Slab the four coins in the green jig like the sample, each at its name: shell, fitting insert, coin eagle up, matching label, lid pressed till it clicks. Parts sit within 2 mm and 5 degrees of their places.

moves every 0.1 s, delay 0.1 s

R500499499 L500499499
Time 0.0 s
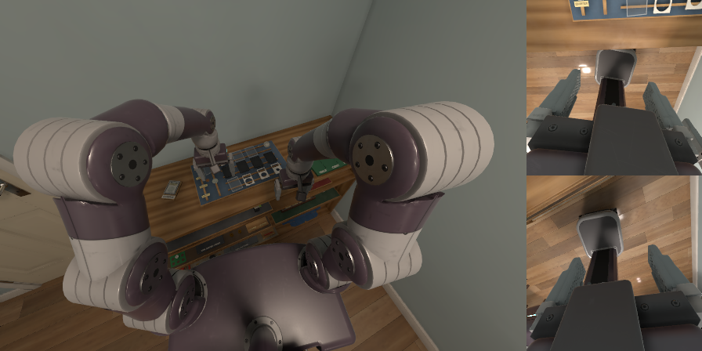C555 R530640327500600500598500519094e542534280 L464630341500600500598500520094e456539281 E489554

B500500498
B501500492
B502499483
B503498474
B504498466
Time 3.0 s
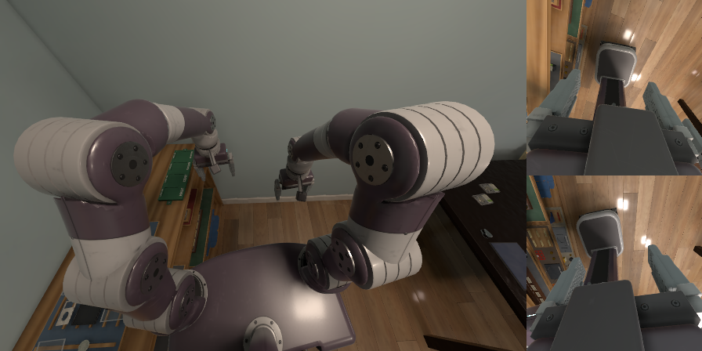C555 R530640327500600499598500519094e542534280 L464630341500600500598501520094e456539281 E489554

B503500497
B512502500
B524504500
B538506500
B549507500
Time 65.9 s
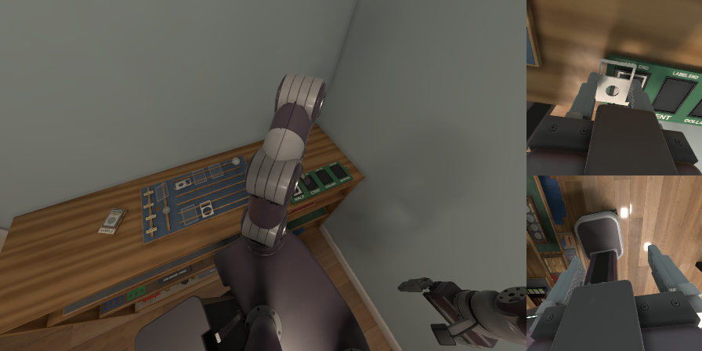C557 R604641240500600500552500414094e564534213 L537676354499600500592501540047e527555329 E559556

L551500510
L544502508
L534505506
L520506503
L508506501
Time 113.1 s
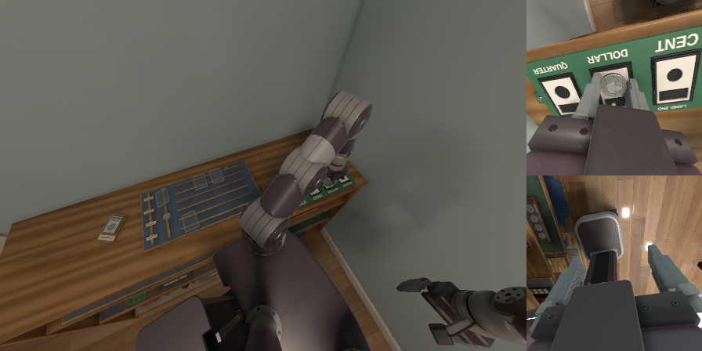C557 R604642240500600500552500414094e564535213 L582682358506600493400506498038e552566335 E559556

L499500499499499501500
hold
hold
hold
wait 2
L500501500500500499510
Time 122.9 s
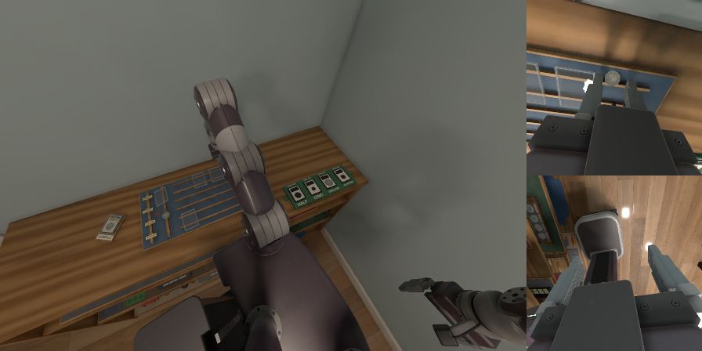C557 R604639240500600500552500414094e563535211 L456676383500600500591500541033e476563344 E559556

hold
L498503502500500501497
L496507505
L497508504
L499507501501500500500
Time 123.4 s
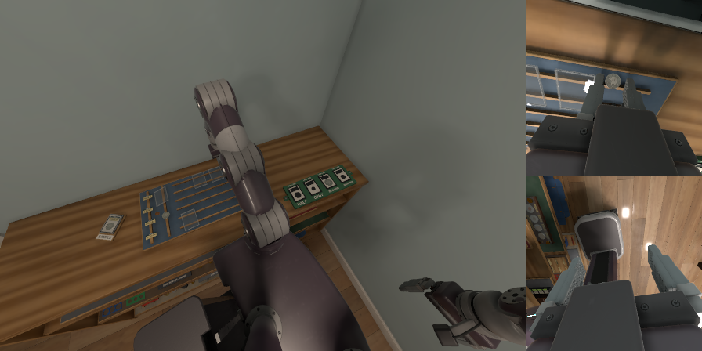C557 R604640240500600500552500414094e563535212 L455678384499600500591501541030e475566346 E559556

L500506499
L501504499
hold
L500500499
L500500499
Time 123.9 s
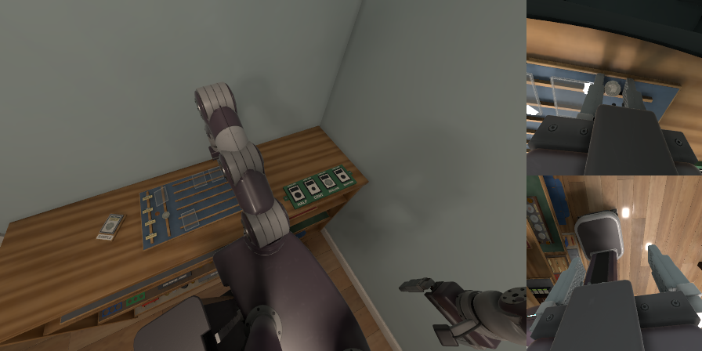C557 R604640240500600500552500414094e563535212 L455680384499600500591500541030e475567347 E559556

hold
hold
hold
hold
L500498499499499499492
hold
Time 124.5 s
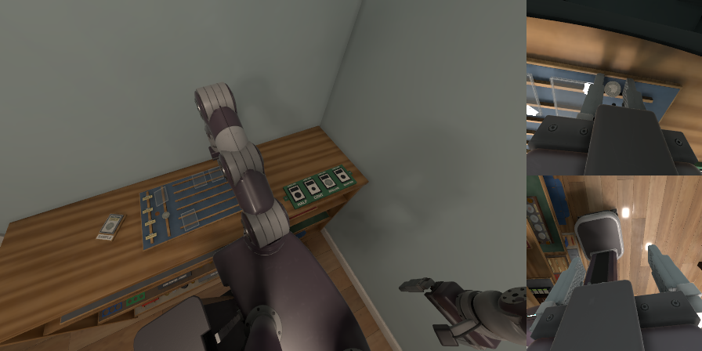C557 R604640240500600500552500414094e563535212 L455680384500600500591500541024e475568347 E559556

L500499499500500500500
hold
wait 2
L500498500
L499498501
L499499503
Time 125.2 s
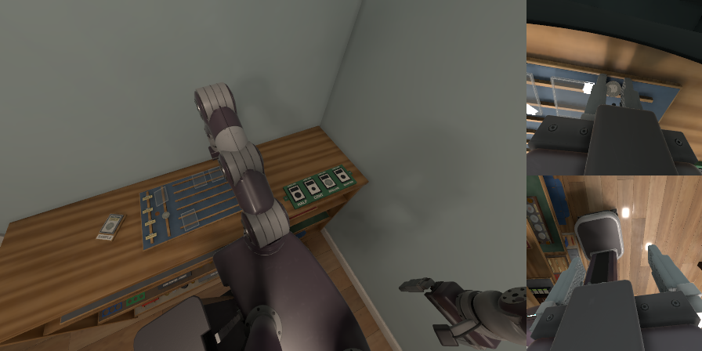C557 R604640240500600500552500414094e563535212 L455680384500600500591500541024e474568347 E559556

L499500503
L499501502
L500501500
L500501499
L500501499
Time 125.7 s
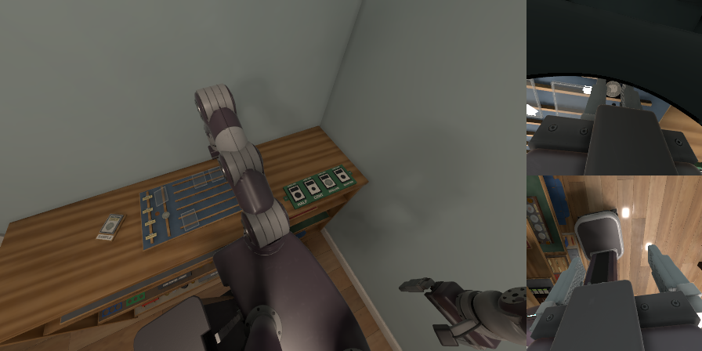C557 R604640240500600500552500414094e563535212 L454681386500600500591500541024e474569347 E559556

L500501499
hold
L501500500
hold
hold
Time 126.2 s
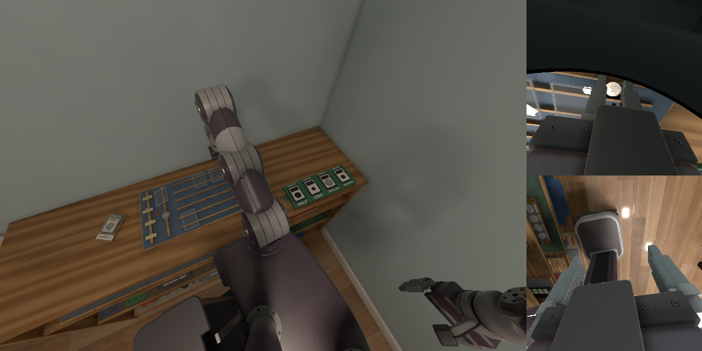C557 R604640240500600500552500414094e563535212 L454682386500600500591500541024e474569348 E559556

L500495499
L502490499
L509484498
L521482497500499500500
L537486495
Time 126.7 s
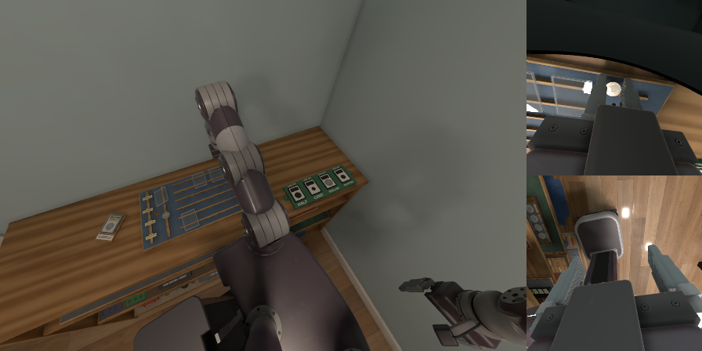C557 R604639240500600500552500414094e563535212 L458676385500600500591500542024e478564346 E559556

L551494493501498500500
L558498493
L559499492501498500500
L558499492
L559499492500498500500
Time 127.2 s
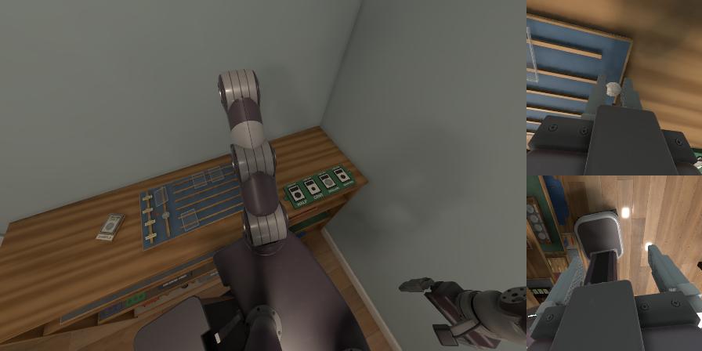C557 R604640240500600500552500414094e563535212 L486675382498600502590501544024e494558345 E559556

L559499492500498500500
L559500492501498500500
L559500492
L559499493501498499500
L559499492
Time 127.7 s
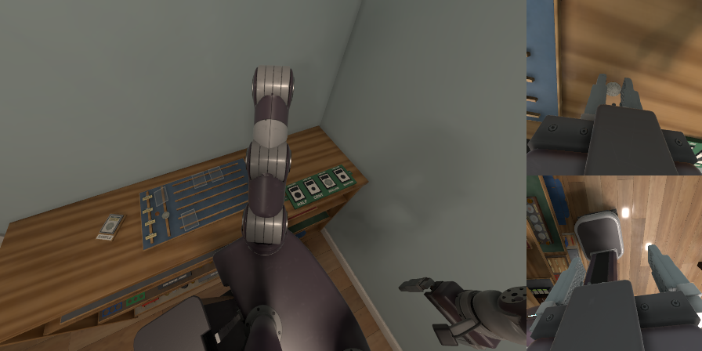C557 R604640240500600500552500414094e563535212 L517675378497600503588501548024e514556344 E559556

L559500491501498500500
L559500491501498500500
L559499492
L558499492500498499500
L558499492
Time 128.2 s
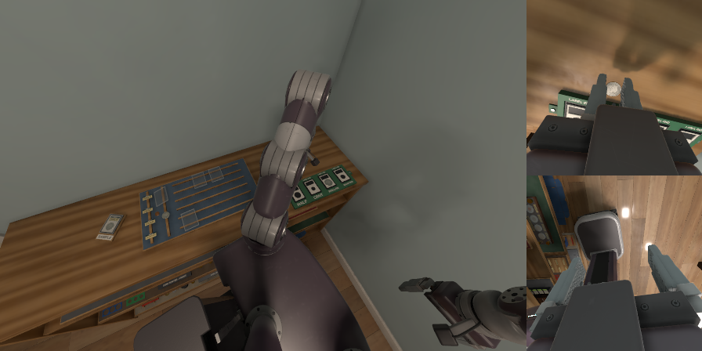C557 R604640240500600500552500414094e563535212 L547675375496600504586502551024e533558340 E559556

L559500492501498499500
L559499492501498499500
L558499492501498500500
L558499492
L559500493501499499500
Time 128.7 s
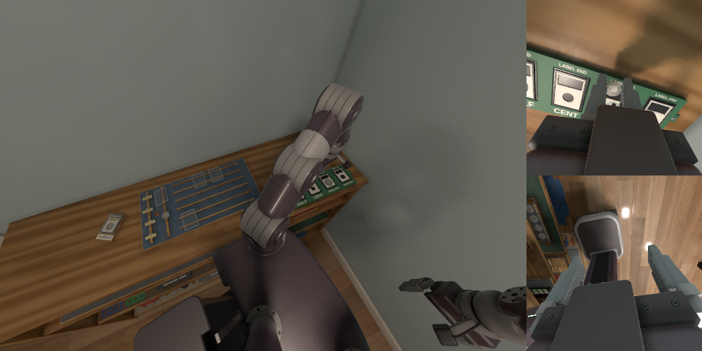C557 R604640240500600500552500414094e562535212 L580675371495600505584502553024e550565335 E559556

L557501493501498499500
L549503493
L538505495500499499500
L523507497500499499500
L510507499
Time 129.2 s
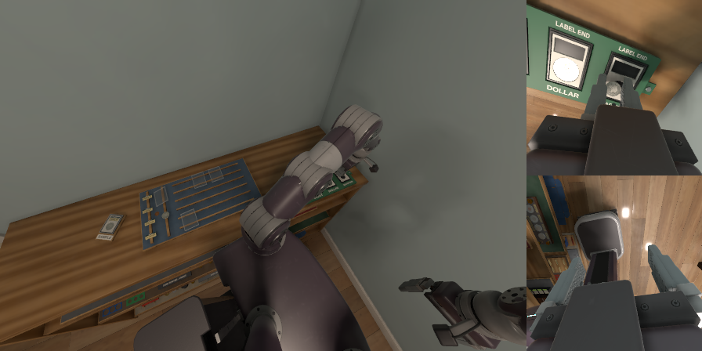C557 R604640240500600500552500414094e562535212 L599677368494600506583501556024e561575332 E559556

L503504499
hold
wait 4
L499499500
hold
hold
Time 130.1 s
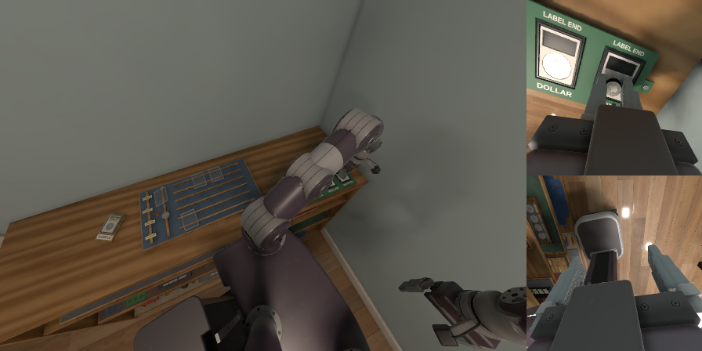C557 R604640240500600500552500414094e562535212 L600678368495600506583501556024e562576332 E559556

hold
L499501500
L499503499501500500500
L500503499
L500502499
hold
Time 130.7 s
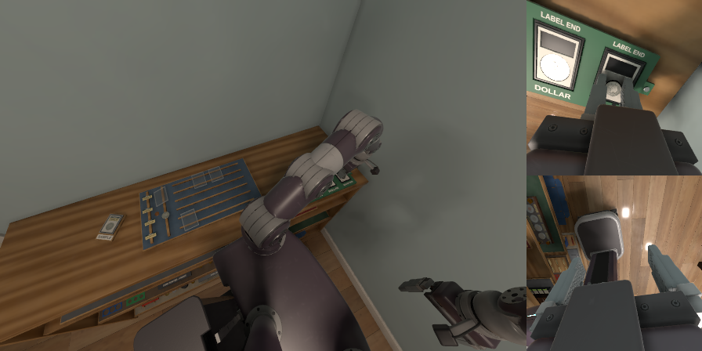C557 R604640240500600500552500414094e562535212 L600680368495600507583500556024e562577332 E559556

L499501499
hold
hold
hold
L499499500500500500509
hold
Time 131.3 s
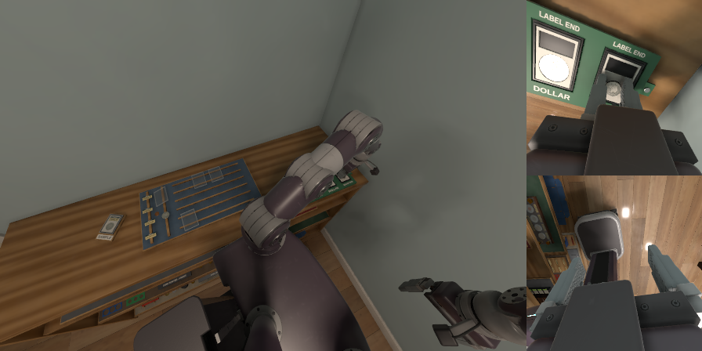C557 R604640240500600500552500414094e562535212 L600680368495600507583500556024e562577332 E559556

hold
hold
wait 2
L498495499
L495491498
L485486496500501500500
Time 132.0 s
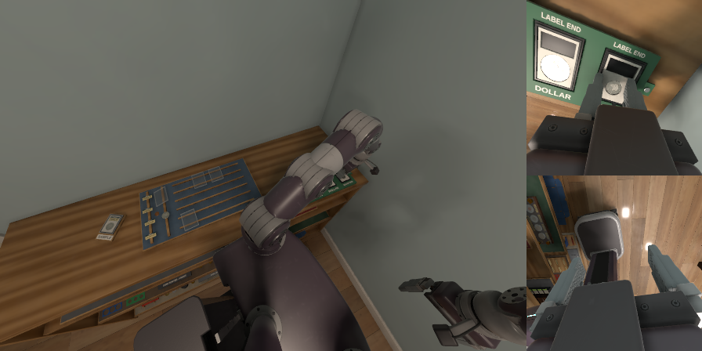C557 R604640240499600500552500414094e562535212 L599679368495600507583500556033e561576332 E559556

L473483493500501500507
L459482491499501500500
L449483489499502500500
L443486487
L442489487499501500500
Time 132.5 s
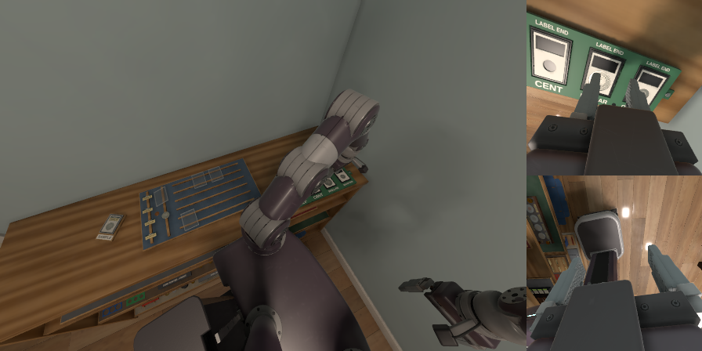C557 R604640240499600500552500414094e562535212 L578671364496600506585500553040e549560329 E559556

L441491487499501500500
L442492487499502500500
L441493486499502501500
L441494487499502501500e470482500
Re500500500 L441495487
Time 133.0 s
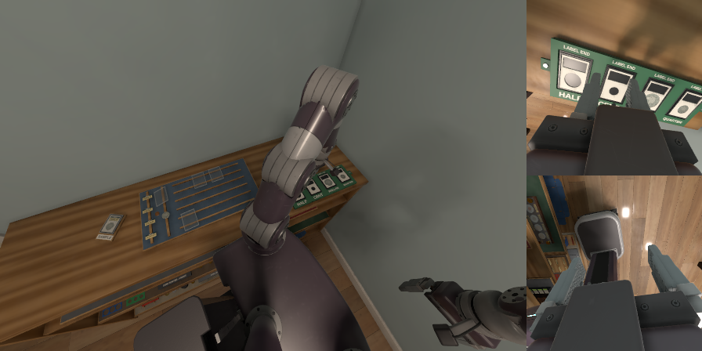C557 R604640240499600500552500414094e563535212 L549668357498600505586499551040e533548328 E559556

L440496487499501501500
L440497486499502501500
L441496486499502501500
L441497487499502501500
L441498487
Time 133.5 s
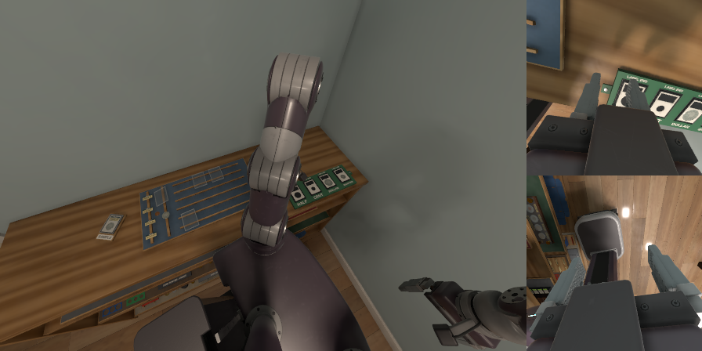C557 R604640240499600500552500414094e563535212 L519666351498600504588500548040e514543326 E559556

L441498487499501501500
L441498487499502500500
L440499487
L440500487499501501500
L441500486499502501500
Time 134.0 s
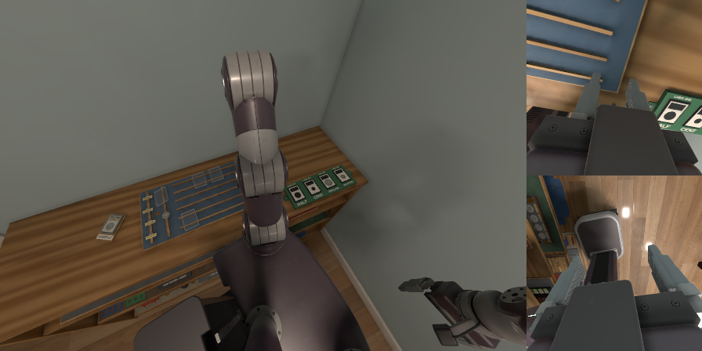C557 R604640240499600500552500414094e563535212 L489666344500600503589499546040e494542324 E559556

L440501486499502501500
L440502486499502501500
L440503486
L441505486499501501500
L443507487498502501500
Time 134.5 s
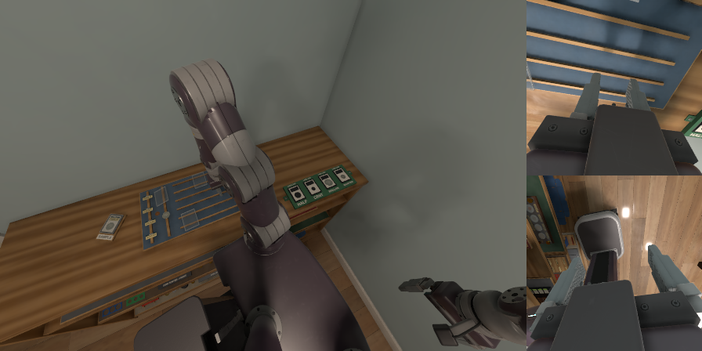C557 R604640240499600500552500414094e563535212 L459668337501600502590499543040e475545319 E559556

L451509489
L461511491
L477510494
L490507496
L497504498
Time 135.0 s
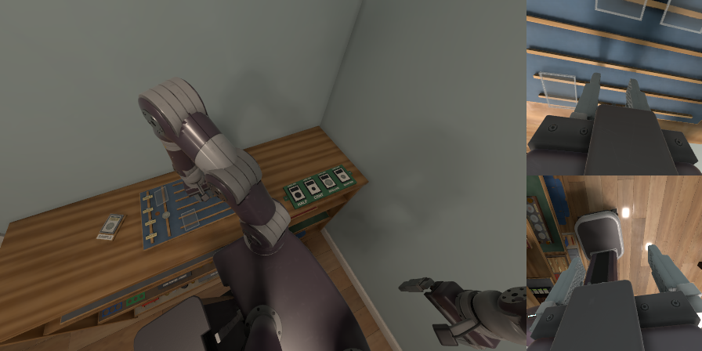C557 R604640240500600500552500414094e564535212 L442673334500600500591499542040e464551318 E559556

hold
hold
hold
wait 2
L501499500
L502499500
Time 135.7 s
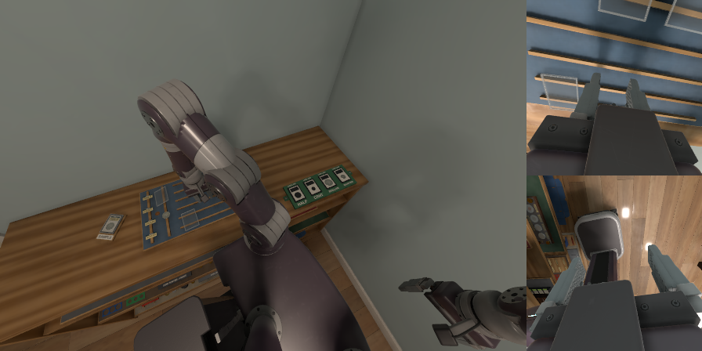C557 R604640240500600500552500414094e563535212 L442673334500600500591500542040e463551318 E559556

hold
hold
hold
B496501500
B486502500
B471504500
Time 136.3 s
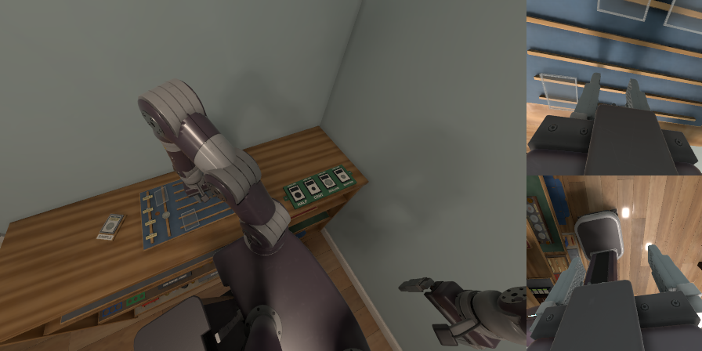C557 R604640240499600500552500414094e561535211 L442673334500600500591500542040e461551317 E559556

B457506500
B447508501
B442509501
B442509501
B447508500
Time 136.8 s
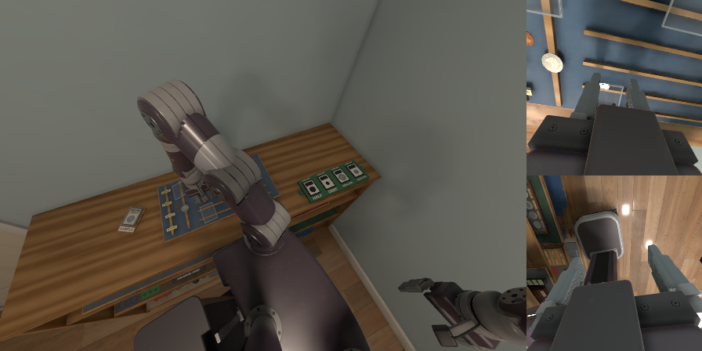C557 R604639240500600500552500414094e561535211 L442673334500600500591500542040e461551317 E559556

B456507500
B468505500
B484502500
hold
hold
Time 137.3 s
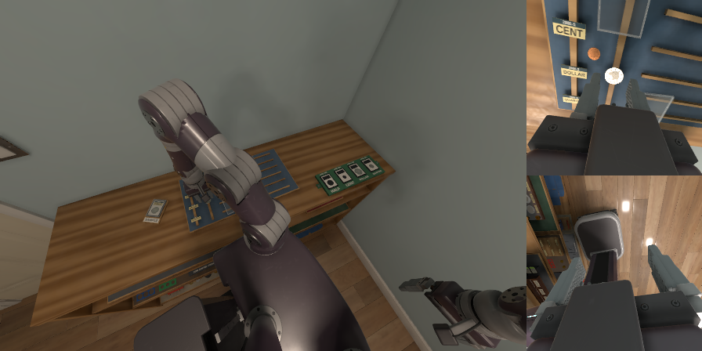C557 R605639241500600500552500414094e566535213 L444673334500600500591500542040e466551319 E559556

hold
hold
hold
hold
hold
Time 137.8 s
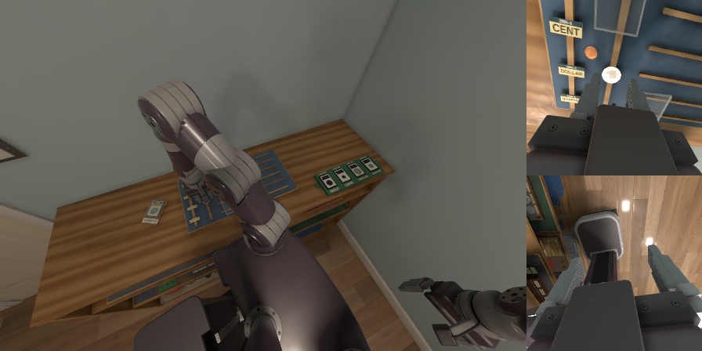C557 R604640240500600500552500414094e564535212 L442673334500600500591500542040e464551318 E559556

hold
hold
hold
hold
hold
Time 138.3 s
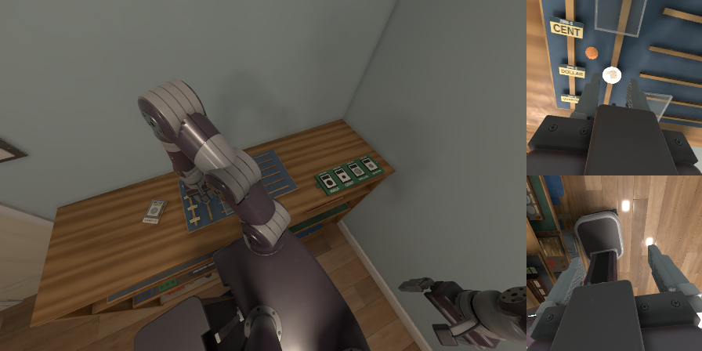C557 R604640240500600500552500414094e563535212 L442673334500600500591500542040e463551318 E559556

hold
L499504499
L498509499500501500500
L499512499
L500511499
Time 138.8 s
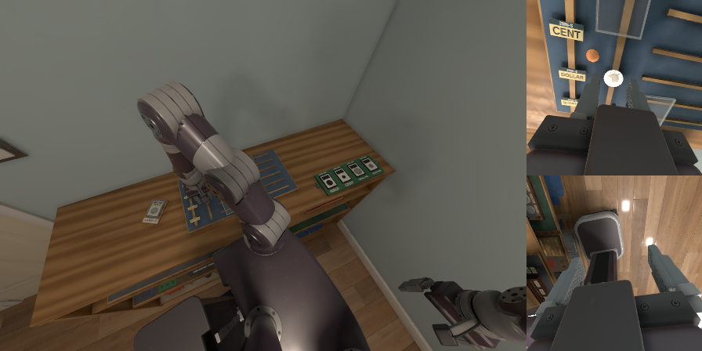C557 R604640240500600500552500414094e563535212 L441677334500600500591500541040e461554319 E559556

L501508499
L501505499
L501502499
hold
hold
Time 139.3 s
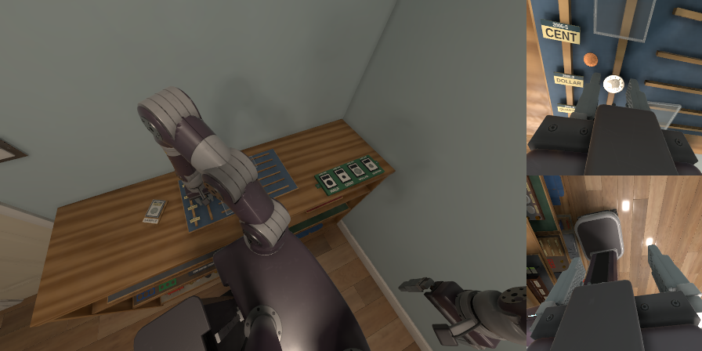C557 R604640240500600500552500414094e563535212 L441679333500600500591500541040e459556320 E559556

L501499500500500500488
hold
hold
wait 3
L502496499
L505492500
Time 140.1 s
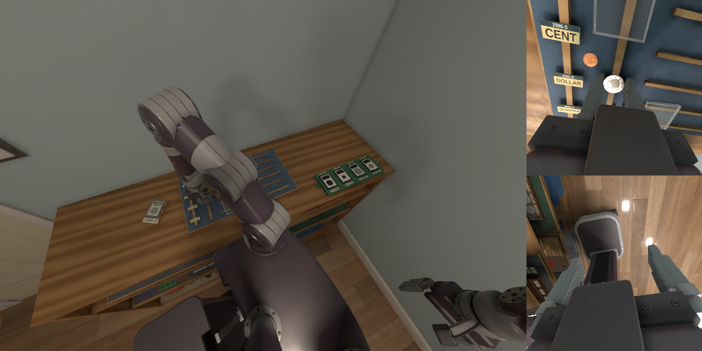C557 R604640240500600500552500414094e563535212 L442679334500600500591500541030e460556320 E559556

L515489502
L527488504
L541491506
L552496508
L557499509
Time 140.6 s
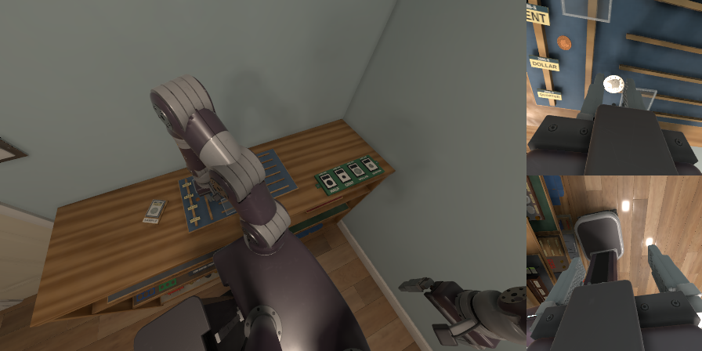C557 R604640240500600500552500414094e563535212 L457675336500600500591500541030e470550323 E559556

Re500499500 L557499510e536496513
Re500498500 L557499509e541498509
L557499508
L557499509
L557500509
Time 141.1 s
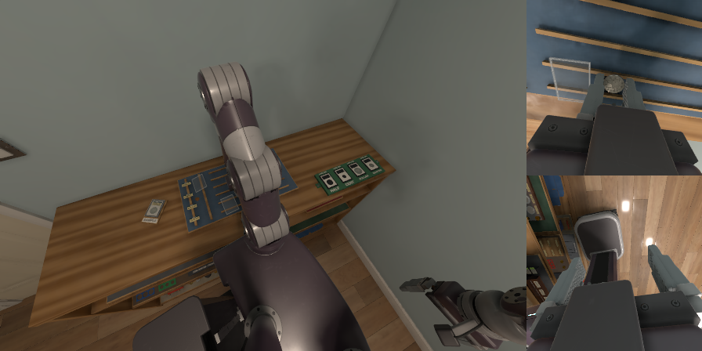C557 R604639240500600500552500414094e563534212 L486674341499600500591501541030e490548330 E559556

L557500509
L557499509
L557498510
L557498510
L558499509
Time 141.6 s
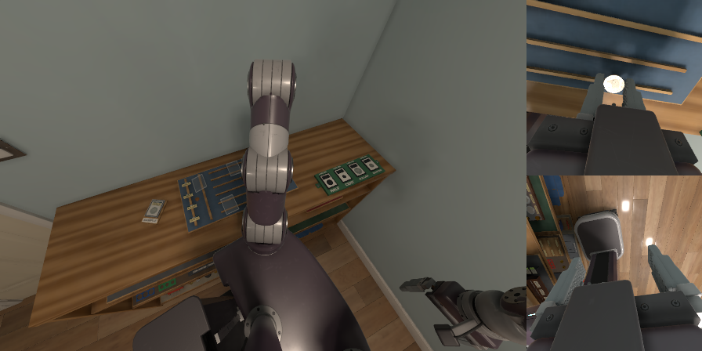C557 R604639240500600500552500414094e563534212 L515674346499600500591501541030e513548332 E559556

L558500508
L558500508
L557499509500501498500
L556499509
L557499508
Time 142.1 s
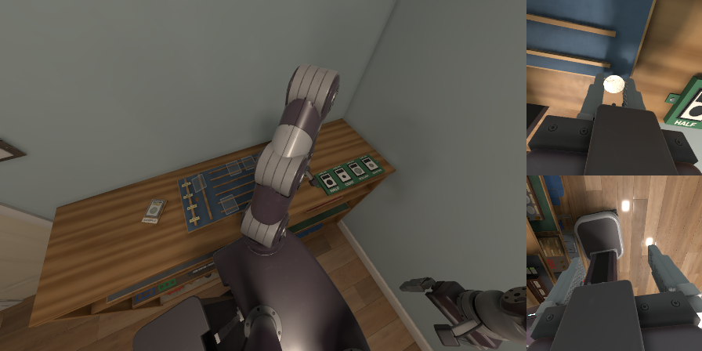C557 R604639240500600500552500414094e563534212 L544674351499600500592501540030e532551330 E559556

L556499508
L556499509
L556500509
L555500509
L547502507
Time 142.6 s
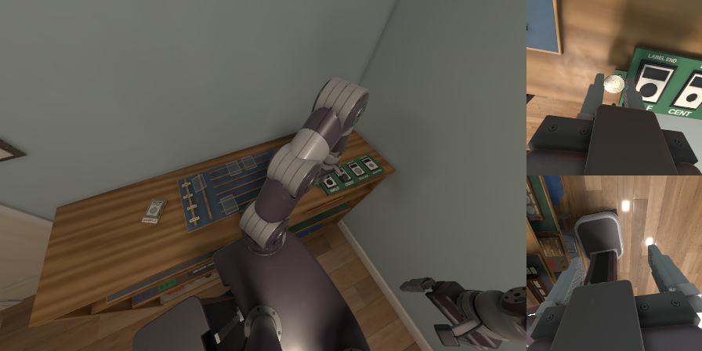C557 R604639240500600500552500414094e563534212 L575674357499600500592501540030e546558329 E559556

L537504505
L522506503
L510506502
L503504500
hold
